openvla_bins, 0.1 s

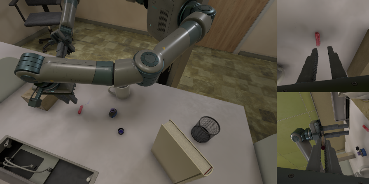R -388 -173 651, 24 75 -62, 34 53 78, 9. L -315 40 613, -4 42 91, -100 -2 -4, 25. Camera 1406, 6 -64 -76

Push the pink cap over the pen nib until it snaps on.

128 128 128 128 128 128 1 130 134 131 130 130 130 50
